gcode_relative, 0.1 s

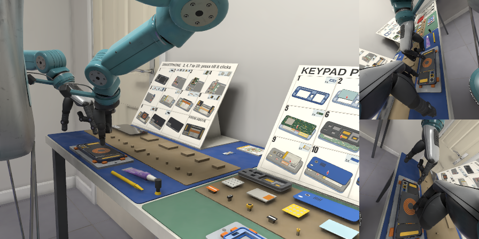R 330 26 42, 0 0 -100, 49 87 0, 0, tips 21 44 80, 17 47 124, 6 44 74. L 310 151 54, 0 0 -100, -58 81 0, 63, tips 15 6 124, 15 -100 125, 6 -44 74. Base. Camera 24 -680 252, 61 77 -19, 78 -62 4

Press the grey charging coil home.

T1 G91 G1 X0.3 Y1.4 Z-4.7
T2 G91 G1 X-0.1 Y0.5 Z-3.5 A0.0 B0.0 C0.0 S62.4
